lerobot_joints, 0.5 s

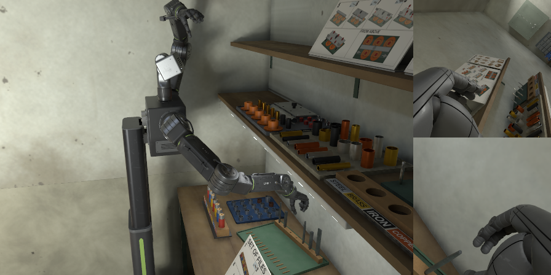R joints 42 55 -61 83 48 -35 19, 588 -330 1010, 11 -5 -99, 96 26 9, 27, tips 12 19 104, 20 59 105, 6 59 105, -8 34 55, -18 33 50. L joints 157 21 -63 81 124 -65 25, 181 -85 1789, 30 -53 -80, -18 79 -59, 81, tips 13 10 103, 18 -89 104, 3 -90 105, -11 -90 102, -24 -88 86. Torso joints 939. Base. Camera -72 -1580 1816, 19 93 -32, 98 -20 -2
{"right_j1.pos": 42.0, "right_j2.pos": 55.2, "right_j3.pos": -60.5, "right_j4.pos": 83.4, "right_j5.pos": 48.4, "right_j6.pos": -35.1, "right_j7.pos": 18.7, "right_grip.pos": 34, "right_thumb_x.pos": 12.1, "right_thumb_y.pos": 19.3, "right_thumb_z.pos": 104.3, "right_index_x.pos": 19.5, "right_index_y.pos": 59.2, "right_index_z.pos": 105.2, "right_middle_x.pos": 5.6, "right_middle_y.pos": 59.5, "right_middle_z.pos": 105.1, "right_ring_x.pos": -8.0, "right_ring_y.pos": 33.5, "right_ring_z.pos": 55.0, "right_little_x.pos": -18.1, "right_little_y.pos": 33.1, "right_little_z.pos": 50.2, "left_j1.pos": 156.6, "left_j2.pos": 21.3, "left_j3.pos": -62.7, "left_j4.pos": 80.9, "left_j5.pos": 124.3, "left_j6.pos": -64.6, "left_j7.pos": 24.7, "left_grip.pos": 100, "left_thumb_x.pos": 12.6, "left_thumb_y.pos": 10.3, "left_thumb_z.pos": 103.3, "left_index_x.pos": 17.7, "left_index_y.pos": -89.0, "left_index_z.pos": 104.3, "left_middle_x.pos": 3.3, "left_middle_y.pos": -89.5, "left_middle_z.pos": 105.3, "left_ring_x.pos": -10.5, "left_ring_y.pos": -90.1, "left_ring_z.pos": 102.1, "left_little_x.pos": -23.7, "left_little_y.pos": -87.9, "left_little_z.pos": 85.7, "t1.pos": 938.9, "forward.pos": 0.0, "left.pos": 0.0, "turn_left.pos": 0.0}

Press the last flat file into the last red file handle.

{"right_j1.pos": 47.7, "right_j2.pos": 43.0, "right_j3.pos": -63.3, "right_j4.pos": 62.1, "right_j5.pos": 26.7, "right_j6.pos": -40.3, "right_j7.pos": 18.5, "right_grip.pos": 34, "right_thumb_x.pos": 12.2, "right_thumb_y.pos": 19.3, "right_thumb_z.pos": 104.3, "right_index_x.pos": 19.5, "right_index_y.pos": 59.2, "right_index_z.pos": 105.2, "right_middle_x.pos": 5.6, "right_middle_y.pos": 59.5, "right_middle_z.pos": 105.1, "right_ring_x.pos": -8.0, "right_ring_y.pos": 33.5, "right_ring_z.pos": 55.1, "right_little_x.pos": -17.9, "right_little_y.pos": 33.2, "right_little_z.pos": 50.2, "left_j1.pos": 156.6, "left_j2.pos": 21.3, "left_j3.pos": -62.7, "left_j4.pos": 81.0, "left_j5.pos": 124.4, "left_j6.pos": -64.6, "left_j7.pos": 24.8, "left_grip.pos": 100, "left_thumb_x.pos": 12.6, "left_thumb_y.pos": 10.3, "left_thumb_z.pos": 103.3, "left_index_x.pos": 17.7, "left_index_y.pos": -89.0, "left_index_z.pos": 104.3, "left_middle_x.pos": 3.3, "left_middle_y.pos": -89.5, "left_middle_z.pos": 105.3, "left_ring_x.pos": -10.5, "left_ring_y.pos": -90.1, "left_ring_z.pos": 102.1, "left_little_x.pos": -23.7, "left_little_y.pos": -87.9, "left_little_z.pos": 85.7, "t1.pos": 938.9, "forward.pos": -0.1, "left.pos": 0.0, "turn_left.pos": 0.0}
